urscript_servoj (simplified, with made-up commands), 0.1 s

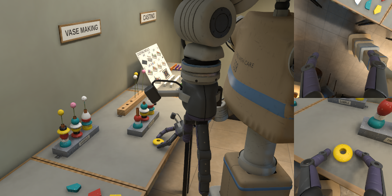R joints -32 4 -11 107 13 -19 91, 332 -266 13, 82 -4 -57, -4 -100 0, 64, tips 0 -41 146, 0 40 146. L joints -16 147 18 118 -51 41 -118, 323 369 371, 0 0 -100, 0 -100 0, 126, tips 0 75 146, 0 -74 147. Torso joints 613. Base. Camera 418 744 640, -3 -93 -38, -100 3 -1
right: servoj([-0.5545, 0.0636, -0.1847, 1.8652, 0.2309, -0.3380, 1.5923])
right: rq_move(126)
right: set_thumb([0.000, -0.041, 0.146])
right: set_index([0.000, 0.040, 0.146])
left: servoj([-0.2876, 2.5583, 0.3177, 2.0681, -0.8912, 0.7093, -2.0628])
left: rq_move(0)
left: set_thumb([0.000, 0.075, 0.146])
left: set_index([0.000, -0.074, 0.147])
set_torso([0.613])
set_base([0.000, 0.000, 0.0000])

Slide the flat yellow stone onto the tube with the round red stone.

right: servoj([-0.5534, 0.0648, -0.1838, 1.8644, 0.2285, -0.3429, 1.5954])
right: rq_move(153)
right: set_thumb([0.000, -0.029, 0.146])
right: set_index([0.000, 0.028, 0.146])
left: servoj([-0.2886, 2.5590, 0.3179, 2.0670, -0.8911, 0.7099, -2.0630])
set_base([0.000, 0.000, 0.0003])
